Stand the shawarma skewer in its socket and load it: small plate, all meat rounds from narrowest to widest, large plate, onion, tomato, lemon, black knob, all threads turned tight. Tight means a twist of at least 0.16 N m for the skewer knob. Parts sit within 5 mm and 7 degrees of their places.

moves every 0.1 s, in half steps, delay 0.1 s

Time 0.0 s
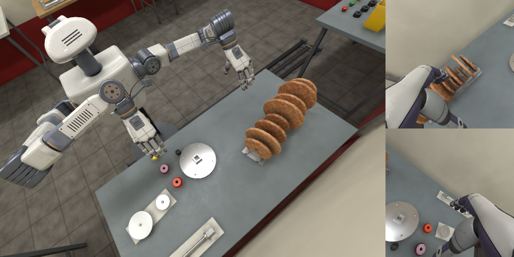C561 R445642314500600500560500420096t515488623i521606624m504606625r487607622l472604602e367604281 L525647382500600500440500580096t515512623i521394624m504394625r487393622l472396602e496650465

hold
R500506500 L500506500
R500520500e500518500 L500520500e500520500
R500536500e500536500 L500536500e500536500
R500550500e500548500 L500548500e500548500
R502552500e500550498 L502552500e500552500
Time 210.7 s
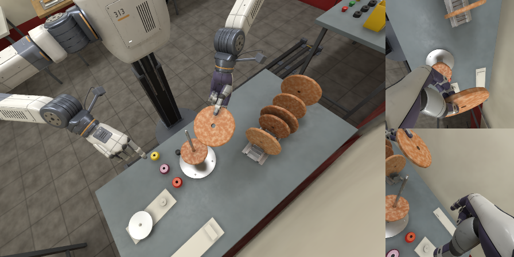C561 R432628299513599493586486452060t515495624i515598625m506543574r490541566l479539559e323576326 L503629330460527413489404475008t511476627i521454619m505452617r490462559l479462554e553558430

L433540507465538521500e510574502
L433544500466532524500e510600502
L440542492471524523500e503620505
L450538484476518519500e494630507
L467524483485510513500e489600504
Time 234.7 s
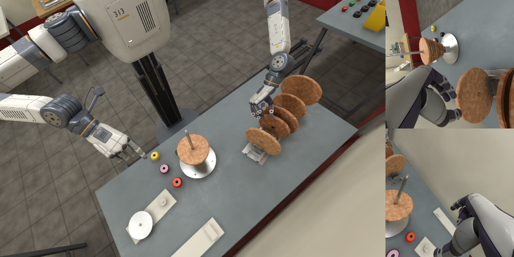C561 R432628299512599493586486452060t515495624i515598625m506543574r490541566l479539559e323576326 L554671349524577441597476509019t515486624i521452621m504451619r490462559l479462554e558584445

L542496496534452521500e494474452
L542496496534450521500e492480449
L537500498534450523500
L535502497532450523500e488504459
L531508498530450521500e489516463
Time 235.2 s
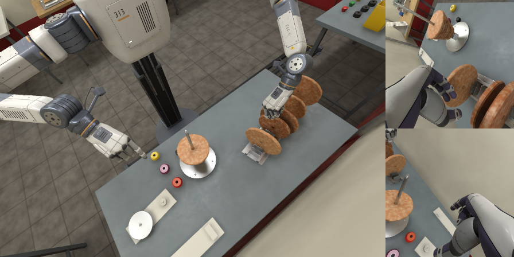C561 R432628299512599493586486452060t515495624i515598625m506543574r490541566l479539559e323577326 L565671349524595479589487544019t515486624i521452621m504451619r490462559l479462554e556579432

L527516499527450520500
L518520500521458517500
L511518498516468513500e490520480
L504514501511480506500e496520491
L502506500e499508496
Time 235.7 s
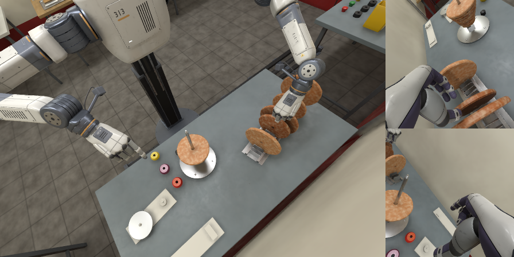C561 R432628299512599493586486452060t515495624i515598625m506543574r490541566l479539559e323576326 L570675350510599508568488573019t515486624i521452621m504451619r490462559l479462554e553584424

hold
hold
hold
L500520498
L500538498
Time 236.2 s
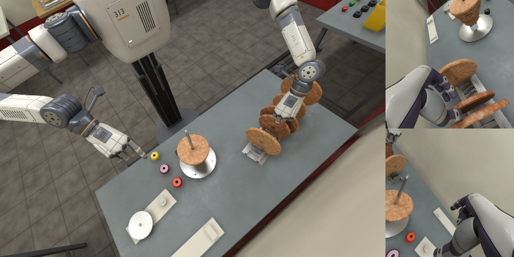C561 R432628299512599493586486452060t515495624i515598625m506543574r490541566l479539559e323576326 L570675350509599510565486575019t515486624i521452621m504451619r490462559l479462554e552585424

L500548498
L500544498
L500538500
L500536502
L500534500
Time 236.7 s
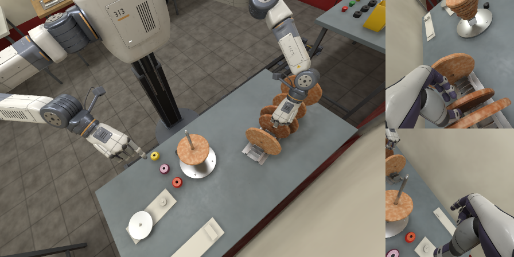C561 R432628299512599493586486452060t515495624i515598625m506543574r490541566l479539559e323576326 L570686349509599510565486575019t515486624i521452621m504451619r490462559l479462554e550593420

L500532500
L500518500
hold
hold
L500500500
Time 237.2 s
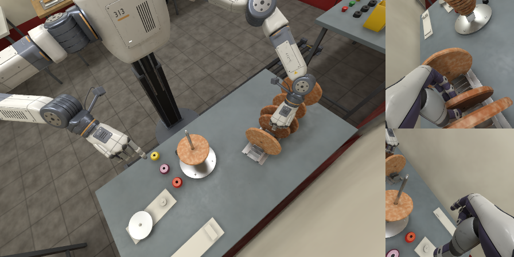C561 R432628299512599493586486452060t515495624i515598625m506543574r490541566l479539559e323576326 L570692350509599510565486575019t515486624i521452621m504451619r490462559l479462554e548598418

hold
hold
Lt500479500i499506495m501511490
Li499508494
Lt499480500i500508494m501509491
Lt497477498i499512491m501513488
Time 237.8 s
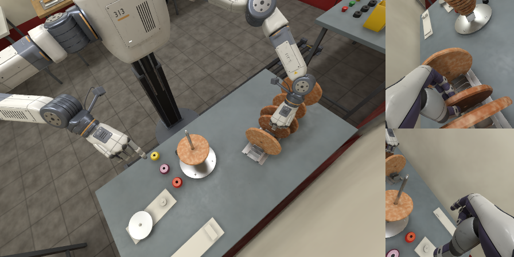C561 R432628299512599493586486452060t515495624i515598625m506543574r490541566l479539559e323576326 L570692349509599510565486575009t515479626i520455619m505455615r490462559l479462554e548598418

Lt496473496
Lt496466492
Lt498459488
Lt498458487m501514487
L502502502t498458486
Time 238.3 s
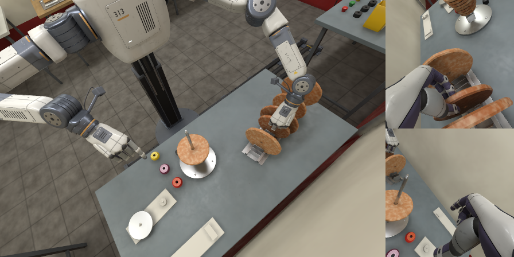C561 R432628299513599493586486452060t515495624i515598625m506543574r490541566l479539559e323576326 L570692349509599510565487575008t513478627i521455618m505454616r490462559l479462554e548598418

hold
hold
hold
L500482500
L500462500
L502438498
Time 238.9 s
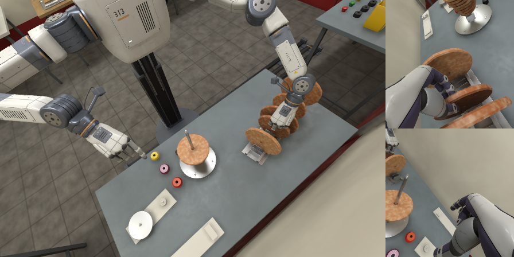C561 R432628299512599493586486452060t515495624i515598625m506543574r490541566l479539559e323576326 L570691350509599510565487575008t512476627i521454619m505453616r490462559l479462554e548597419

L500424500
L500406500500500500500
L500394500
L500378498
L500368498
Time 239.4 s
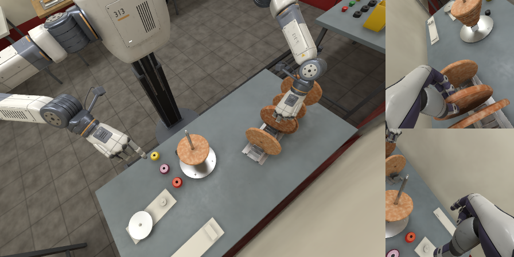C561 R432628299513599493586486452060t515495624i515598625m506543574r490541566l479539559e323576326 L570671350509599510565487575008t512476627i521454619m505453616r490462559l479462554e553582425

L498364500
L498366500502504500500
L495396497505524495500
L491432494510546492500
L486458491511558488500
